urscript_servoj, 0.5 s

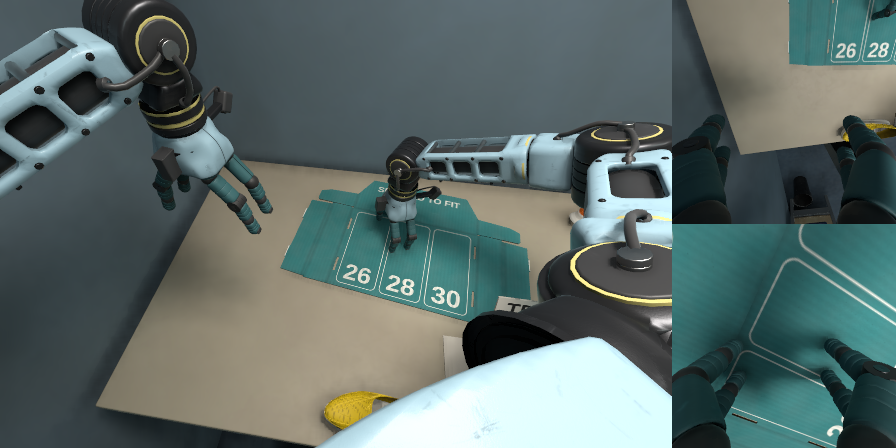R joints 57 71 -86 90 -101 63 42, 429 -416 16, 0 0 -100, -94 35 0, 79, tips 19 -48 131, 19 48 131, -19 48 131, -19 -49 131. L joints 93 0 -79 73 -90 102 -68, 456 -70 303, 0 0 -100, -78 -62 0, 112, tips 19 66 131, 19 -66 131, -19 -66 131, -19 66 131. Torso joints 811. Base. Head -34 52. Camera 113 -43 644, 51 -34 -79, -55 -83 0
servoj([1.0005, 1.2428, -1.5001, 1.5734, -1.7714, 1.1069, 0.7343]) # right
rq_move(74) # right
set_thumb([0.019, -0.048, 0.131]) # right
set_index([0.019, 0.048, 0.131]) # right
set_middle([-0.019, 0.048, 0.131]) # right
set_ring([-0.019, -0.049, 0.131]) # right
servoj([1.6307, 0.0034, -1.3736, 1.2797, -1.5726, 1.7731, -1.1905]) # left
rq_move(0) # left
set_thumb([0.019, 0.066, 0.131]) # left
set_index([0.019, -0.066, 0.131]) # left
set_middle([-0.019, -0.066, 0.131]) # left
set_ring([-0.019, 0.066, 0.131]) # left
set_torso([0.811])
set_base([0.000, 0.000, 0.0000])
set_head([-0.5849, 0.9089])

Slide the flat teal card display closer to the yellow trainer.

servoj([1.0489, 0.9899, -1.4818, 1.4091, -1.8095, 1.1856, 0.8132]) # right
rq_move(77) # right
set_index([0.019, 0.047, 0.132]) # right
set_middle([-0.019, 0.045, 0.132]) # right
set_ring([-0.019, -0.047, 0.132]) # right
servoj([1.6312, 0.0007, -1.3736, 1.2730, -1.5722, 1.7734, -1.1944]) # left
set_ring([-0.019, 0.065, 0.131]) # left
set_base([0.000, 0.000, -0.0001])
